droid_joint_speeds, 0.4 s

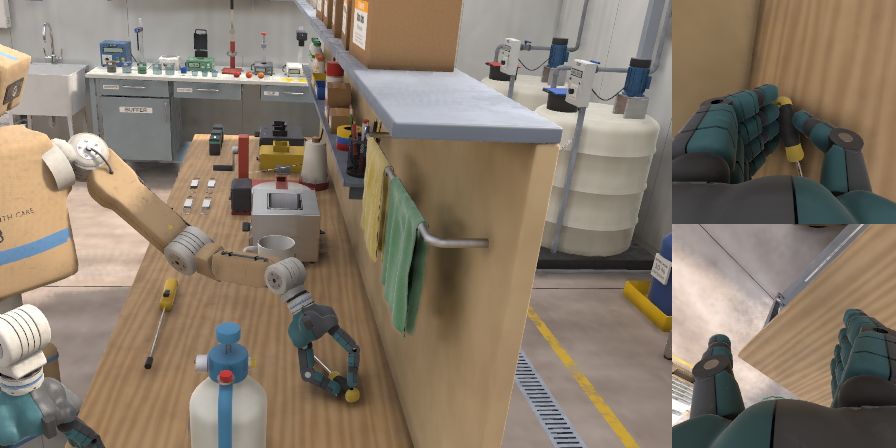R joints 57 16 62 -161 117 100, 663 -242 102, 0 0 -100, 0 100 0, 156, tips 0 -96 181, 43 93 184, 14 93 184, -14 93 184, -43 93 184. L joints 43 26 59 25 -58 45, 813 376 41, 69 -1 -72, -51 -71 -48, 19, tips 0 26 180, 43 -18 184, 14 -18 184, -14 -18 184, -43 -18 184. Torso joints 560. Camera 1513 -585 895, -57 73 -38, 77 63 6

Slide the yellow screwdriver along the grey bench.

[0.00, 0.00, -0.01, 0.00, -0.01, 0.00, 0.00, 0.000, 0.000, 0.000, 0.000, 0.000, 0.000, 0.000, 0.000, 0.000, 0.000, 0.000, 0.000, 0.000, 0.000, 0.000, -0.33, 0.31, 0.37, 0.83, -0.16, -0.73, 0.98, 0.000, 0.000, 0.000, 0.000, 0.000, 0.000, 0.000, 0.000, 0.000, 0.000, 0.000, 0.000, 0.000, 0.000, 0.000, 0.000]
